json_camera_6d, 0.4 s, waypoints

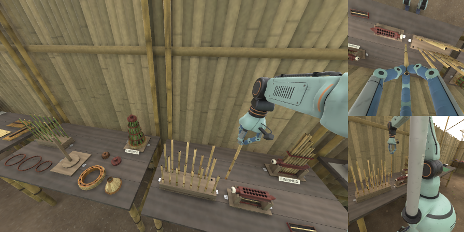R 319 116 533, 0 83 56, -89 -26 38, 5, tips 0 -9 146, 10 6 146, -10 6 146. Base. Head 11 34. Camera 854, 0 -83 -56
{"arm": {"position": [0.319, 0.116, 0.533], "rotation": [-0.466, 0.495, -0.733, -0.885, -0.265, 0.383], "gripper": 0.005, "thumb": [0.000, -0.009, 0.146], "index": [0.010, 0.006, 0.146], "middle": [-0.010, 0.006, 0.146]}, "base": [0.000, 0.000, 0.000], "head": [0.190, 0.590]}

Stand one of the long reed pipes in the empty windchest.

{"arm": {"position": [0.438, 0.150, 0.485], "rotation": [-0.443, 0.501, -0.743, -0.897, -0.246, 0.368], "gripper": 0.008, "thumb": [0.000, 0.008, 0.136], "index": [-0.012, -0.007, 0.130], "middle": [0.013, -0.007, 0.129]}, "base": [0.000, 0.000, 0.000], "head": [0.190, 0.590]}
